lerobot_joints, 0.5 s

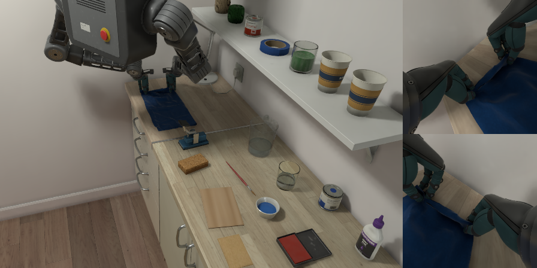R joints 37 -3 -70 52 42 -38 -7, 488 154 16, -5 1 -100, 54 84 -2, 0, tips 15 35 125, 21 49 125, 4 50 126, -13 47 122. L joints -9 36 -39 108 -17 -69 95, 380 231 14, 7 -11 -99, -79 -62 1, 6, tips 15 -37 124, 21 -51 125, 4 -65 124, -13 -53 121. Torso joints 582. Base. Camera -846 -1006 958, 67 47 -57, 60 -80 6
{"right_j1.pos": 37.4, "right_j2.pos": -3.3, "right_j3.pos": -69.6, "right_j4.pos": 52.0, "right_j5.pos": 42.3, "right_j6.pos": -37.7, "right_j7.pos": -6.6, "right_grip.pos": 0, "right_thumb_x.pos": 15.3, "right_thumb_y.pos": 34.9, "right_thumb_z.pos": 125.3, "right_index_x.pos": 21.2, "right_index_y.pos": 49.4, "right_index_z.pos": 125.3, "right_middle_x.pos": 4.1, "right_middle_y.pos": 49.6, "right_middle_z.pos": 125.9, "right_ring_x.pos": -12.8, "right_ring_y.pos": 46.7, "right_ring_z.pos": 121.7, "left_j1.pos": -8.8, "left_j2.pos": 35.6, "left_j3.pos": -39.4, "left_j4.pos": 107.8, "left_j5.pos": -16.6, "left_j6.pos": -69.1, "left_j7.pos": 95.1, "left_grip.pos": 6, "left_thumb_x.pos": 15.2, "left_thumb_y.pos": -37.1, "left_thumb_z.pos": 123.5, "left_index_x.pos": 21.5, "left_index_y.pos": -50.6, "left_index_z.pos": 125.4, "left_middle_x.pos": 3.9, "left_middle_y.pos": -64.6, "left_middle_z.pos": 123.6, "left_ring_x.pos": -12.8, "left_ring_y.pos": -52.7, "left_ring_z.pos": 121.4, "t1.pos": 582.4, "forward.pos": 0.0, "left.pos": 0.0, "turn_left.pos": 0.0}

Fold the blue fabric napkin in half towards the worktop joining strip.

{"right_j1.pos": 37.2, "right_j2.pos": -1.8, "right_j3.pos": -69.4, "right_j4.pos": 55.1, "right_j5.pos": 41.3, "right_j6.pos": -39.2, "right_j7.pos": -5.2, "right_grip.pos": 1, "right_thumb_x.pos": 16.3, "right_thumb_y.pos": 52.0, "right_thumb_z.pos": 120.4, "right_index_x.pos": 20.1, "right_index_y.pos": 41.1, "right_index_z.pos": 122.2, "right_middle_x.pos": 4.1, "right_middle_y.pos": 46.7, "right_middle_z.pos": 123.8, "right_ring_x.pos": -12.7, "right_ring_y.pos": 47.2, "right_ring_z.pos": 121.6, "left_j1.pos": -9.4, "left_j2.pos": 36.0, "left_j3.pos": -39.2, "left_j4.pos": 109.4, "left_j5.pos": -16.1, "left_j6.pos": -70.2, "left_j7.pos": 94.8, "left_grip.pos": 0, "left_thumb_x.pos": 16.1, "left_thumb_y.pos": -46.5, "left_thumb_z.pos": 120.3, "left_index_x.pos": 20.5, "left_index_y.pos": -43.6, "left_index_z.pos": 122.8, "left_middle_x.pos": 3.6, "left_middle_y.pos": -64.9, "left_middle_z.pos": 125.0, "left_ring_x.pos": -12.8, "left_ring_y.pos": -52.9, "left_ring_z.pos": 121.5, "t1.pos": 582.0, "forward.pos": -0.1, "left.pos": -0.1, "turn_left.pos": 0.0}
